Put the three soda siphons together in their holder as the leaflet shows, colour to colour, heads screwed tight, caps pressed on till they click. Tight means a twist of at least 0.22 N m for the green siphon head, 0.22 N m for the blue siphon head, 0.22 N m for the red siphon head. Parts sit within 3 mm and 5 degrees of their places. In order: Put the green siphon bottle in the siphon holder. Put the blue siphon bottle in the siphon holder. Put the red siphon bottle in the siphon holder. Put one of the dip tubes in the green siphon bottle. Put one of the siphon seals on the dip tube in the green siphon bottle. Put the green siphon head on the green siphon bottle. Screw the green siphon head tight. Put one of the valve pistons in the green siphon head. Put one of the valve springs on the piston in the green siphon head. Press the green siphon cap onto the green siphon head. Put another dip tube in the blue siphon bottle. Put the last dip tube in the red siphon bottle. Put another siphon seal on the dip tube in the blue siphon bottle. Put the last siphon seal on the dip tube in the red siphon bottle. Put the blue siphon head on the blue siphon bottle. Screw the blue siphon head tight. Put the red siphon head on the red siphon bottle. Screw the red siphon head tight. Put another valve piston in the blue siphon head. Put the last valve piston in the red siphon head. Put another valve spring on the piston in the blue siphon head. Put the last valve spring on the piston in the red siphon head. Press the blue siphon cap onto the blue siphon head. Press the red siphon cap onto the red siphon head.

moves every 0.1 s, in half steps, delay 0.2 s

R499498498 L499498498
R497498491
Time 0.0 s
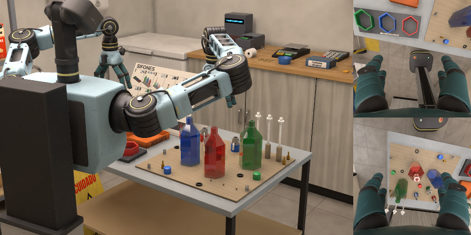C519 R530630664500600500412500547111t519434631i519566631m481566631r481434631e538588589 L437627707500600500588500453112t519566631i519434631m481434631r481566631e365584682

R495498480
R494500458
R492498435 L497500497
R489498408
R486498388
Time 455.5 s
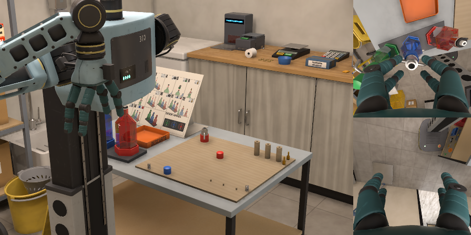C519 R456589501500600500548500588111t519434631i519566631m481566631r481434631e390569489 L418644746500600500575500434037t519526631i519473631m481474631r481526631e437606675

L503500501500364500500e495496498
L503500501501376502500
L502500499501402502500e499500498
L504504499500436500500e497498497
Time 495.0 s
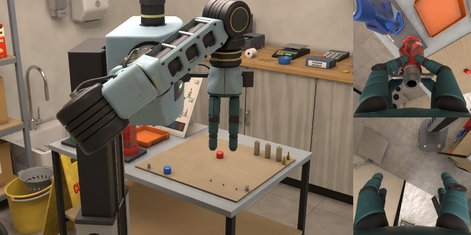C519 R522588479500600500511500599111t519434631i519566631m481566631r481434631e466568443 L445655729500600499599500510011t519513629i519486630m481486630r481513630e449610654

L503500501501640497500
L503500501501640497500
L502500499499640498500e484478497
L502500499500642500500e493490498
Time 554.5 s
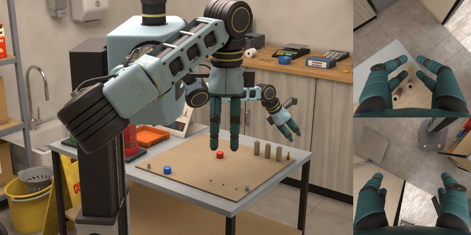C519 R523588479500600500511500599111t519434631i519566631m481566631r481434631e465568443 L610680708556582513522500402017t518516631i519483631m481483631r481517631e513622666

hold
hold
L496500499
L494500500
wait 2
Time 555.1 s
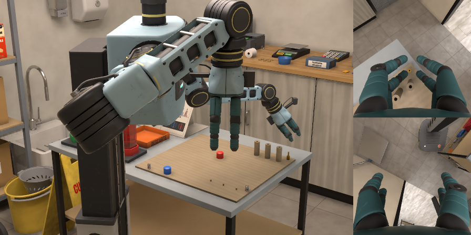C519 R523588479500600500511500599111t519434631i519566631m481566631r481434631e465568443 L610680708556582512522500402017t518516631i519483631m481483631r481517631e513622666

hold
hold
R498510501e502510499 L498508501e498510501
R498524501e502526499 L498522501e498526501
R497536499e502538499 L498534501e498538501
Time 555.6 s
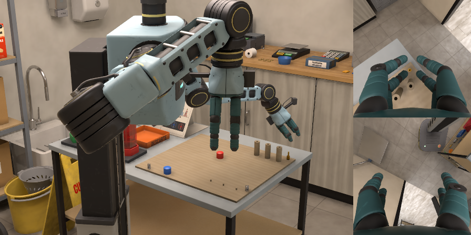C519 R523589480500600500511500599111t519434631i519566631m481566631r481434631e465568443 L610680709556582512522500402017t518516631i519483631m481483631r481517631e513622666

R497536499e502538499 L499534498e500538500
L499522498
hold
hold
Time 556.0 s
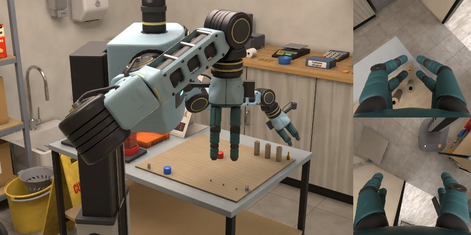C519 R523594479500600500511500599111t519434631i519566631m481566631r481434631e465574443 L610686708556582512522500402017t518516631i519483631m481483631r481517631e513628666

L496500501
hold
hold
hold
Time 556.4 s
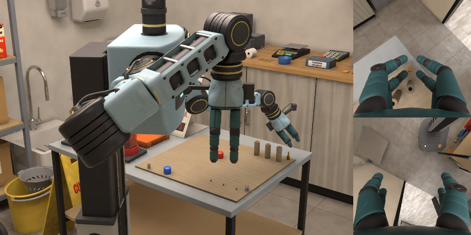C519 R523594479500600500511500599111t519434631i519566631m481566631r481434631e465574443 L610686709556582512522500402017t518516631i519483631m481483631r481517631e513628666

L501504502
L499510504
L501520508
L501528510
L503536509
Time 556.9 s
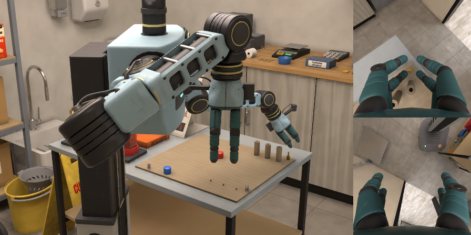C519 R523594479500600500511500599111t519434631i519566631m481566631r481434631e465574443 L610688709556582512522500402017t518516631i519483631m481483631r481517631e514628666

L503538509
L500534506
L499524504
L498516501
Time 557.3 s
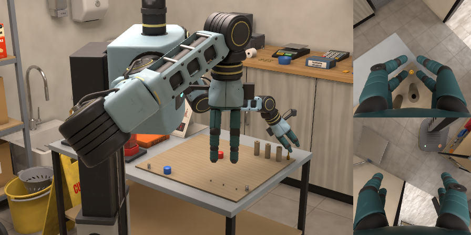C519 R523594479500600500511500599111t519434631i519566631m481566631r481434631e465574443 L611694711556582512522500402017t518516631i519483631m481483631r481517631e518626665

L498510501
hold
hold
L498500501
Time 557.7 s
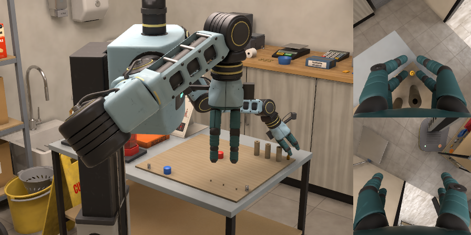C519 R523594479500600500511500599111t519434631i519566631m481566631r481434631e465574443 L611696711556582512522500402017t518516631i519483631m481483631r481517631e520626665

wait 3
Lt500495500i500505500m500504500r500496500
L499498498499500498500
Lt500495500i500505500
Lt500495500i500505500m500504500r500496500
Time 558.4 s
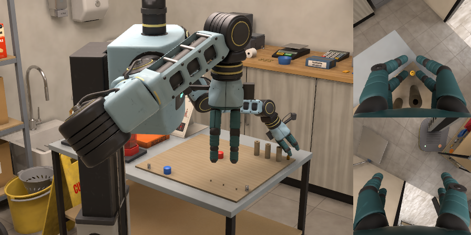C519 R523594479500600500511500599111t519434631i519566631m481566631r481434631e465574443 L611696711556582512522500402011t518513631i519486631m481486631r481514631e520626665

Lt500495500i500505500m500504500r500496500
Lt500495500i500505500r500496500
Lt500495500i500505500m500504500r500496500
Li500504500m500504500r500496500
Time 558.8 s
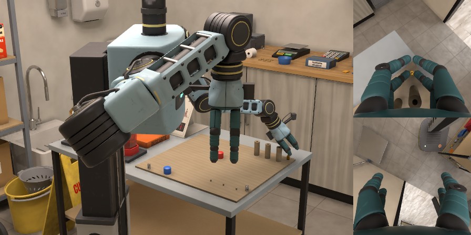C519 R523594479500600500511500599111t519434631i519566631m481566631r481434631e465574443 L611696711556582512522500402000t518507631i519492631m481490631r481510631e520626665

Lt500498499i500503498m500502499r500498499
Lt500497498i500505497m500504498r500496498
hold
hold
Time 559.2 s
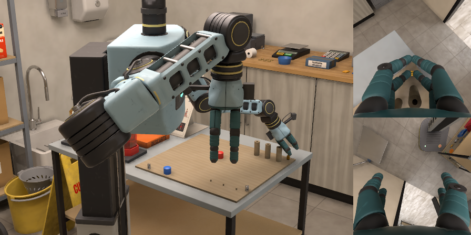C519 R523594479500600500511500599111t519434631i519566631m481566631r481434631e465574443 L611696711556582512522499402000t518506631i519493631m481491631r481509631e520626665

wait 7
Lt500498498i500504498
L497494499t500498498
L497488499t500498499
L497478499
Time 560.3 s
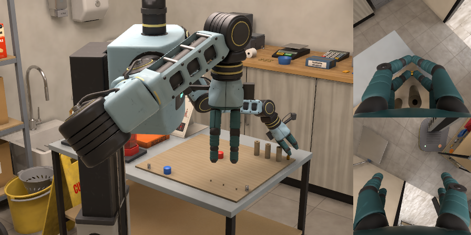C519 R523594479500600500511500599111t519434631i519566631m481566631r481434631e465574443 L611696711556582512522499402000t518506630i519493631m481491631r481509631e520626665

L494464502
L488446502500498500500
L476428504500494500500
L456420507500490500500
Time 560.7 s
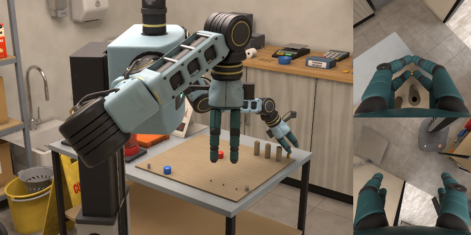C519 R523594479500600500511500599111t519434631i519566631m481566631r481434631e465574443 L611693711556582512522499402000t518506631i519493630m481491631r481509631e518627665

L434418510500486500500t500498499
L410426515500480500500
L391438517500476500500
L378450519500474500500
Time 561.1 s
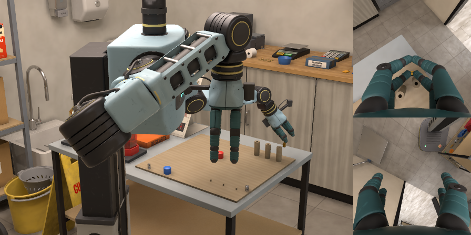C519 R523594479500600500511500599111t519434631i519566631m481566631r481434631e465574443 L603680712555582516528500404000t518506631i519493630m481491631r481509631e504629667

L371458520500472500500
L368460523500472500500e398504476
L368462523500470500500e403500470
L366462523498470501500
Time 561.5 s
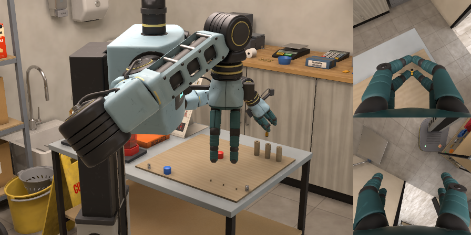C519 R523594479500600500511500599111t519434631i519566631m481566631r481434631e465574443 L584671716553581524542500409000t518506630i519493630m481491631r481509631e486631664

L366462522499470503500
L366462523499470503500
L367464521501470502500
L367464521500470500500i500503498e429486455
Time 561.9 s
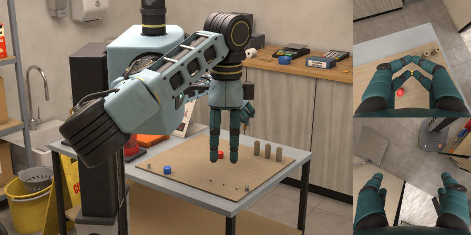C519 R523594479500600500511500599111t519434631i519566631m481566631r481434631e466574443 L562664720548581532556499417000t518506630i519493630m481491631r481509631e472630658

L367464521500470500500e434482455
L366462523499472503500
L366462523499470503500i500503499
L366462523501470502500
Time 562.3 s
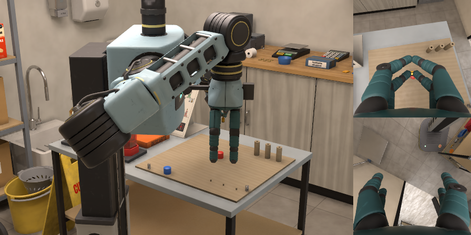C519 R523594479500600500511500599111t519434631i519566631m481566631r481434631e466575443 L540658724542581540569499428000t518506630i519493630m481491631r481509631e460628651

L367464521500470500500
L367464521500470500500e456476458
L366464522498470501500
L366462522499470503500
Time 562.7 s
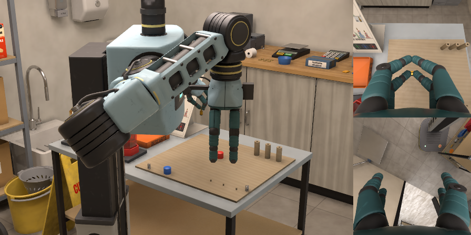C519 R523594479500600500511500599111t519434631i519566631m481566631r481434631e466574443 L518652728535582546580500440000t518506630i519493630m481491631r481509631e452624644

L367462521501470502500
L367462521501470502500
L368464523500470500500
L368464523500472500500e490492484
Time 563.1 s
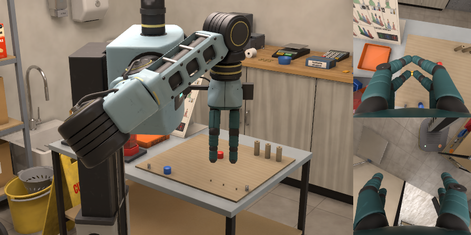C519 R522594479500600500511500599111t519434631i519566631m481566631r481434631e465574443 L496645732527582551589500454000t518506630i519493630m481491631r481509631e446620638

L367464521500472500500e492494490
L369464520501470502500
L369464520501470502500
L376466520501470502500e487484507
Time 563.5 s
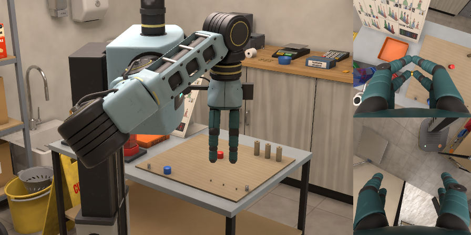C519 R522594479500600500511500599111t519434631i519566631m481566631r481434631e465574443 L477640735520582554594499467000t518506630i519493630m481491631r481509631e445619636

L386470519501474502500e498494513
L410476515501478502500e503498516
L436484510501486502500
L462492507501490502500
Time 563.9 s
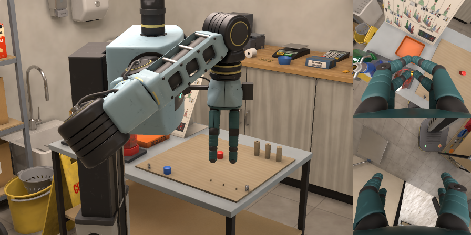C519 R522594479500600500511500599111t519434631i519566631m481566631r481434631e465574443 L453634739510582557599499485000t518506630i519493630m481491631r481509631e443617638

L480496503
L492496503
L496498501498498501500
Li500504498
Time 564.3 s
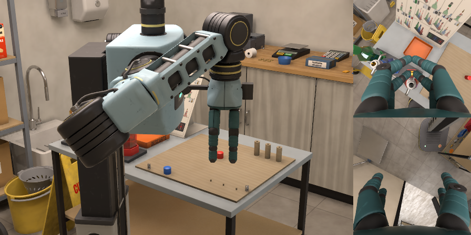C519 R522594479500600500511500599111t519434631i519566631m481566631r481434631e465574443 L446632740506582557599499490000t518506630i519493630m481491631r481509631e443616638

hold
hold
Li500504499
hold
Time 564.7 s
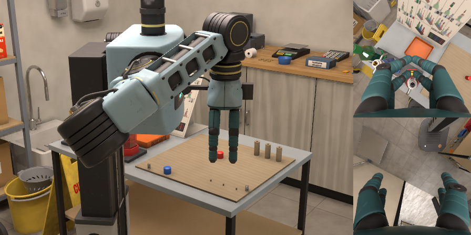C519 R522594479500600500511500599111t519434631i519566631m481566631r481434631e465574443 L446632741506582557600500491000t518506630i519493631m481491631r481509631e443616639

hold
hold
hold
L504500501
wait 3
L503500497
L501502491
L500504483502500499500
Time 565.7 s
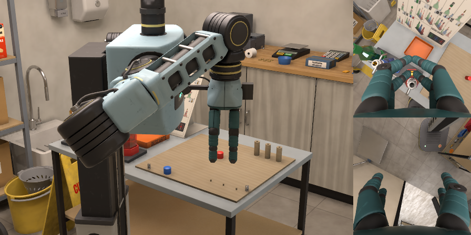C519 R522594479500600500511500599111t519434631i519566631m481566631r481434631e465574443 L446632741506582557600500491000t518506630i519493631m481491631r481509631e443616639

L502504476
L501504468
L501506466i500503498
L500508468
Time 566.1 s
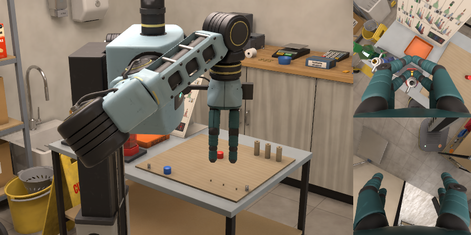C519 R522594479500600500511500599111t519434631i519566631m481566631r481434631e465574443 L446632738506582557600500491000t518506630i519493631m481491631r481509631e443617635

L502508474
L500508483500500500500
L501508491
L501508497
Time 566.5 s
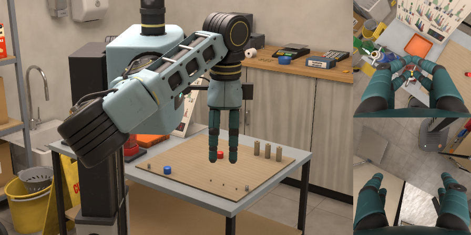C519 R522594479500600500511500599111t519434631i519566631m481566631r481434631e465574443 L446633733506582558600500491000t518506630i519493630m481491631r481509631e444618630

hold
hold
hold
hold
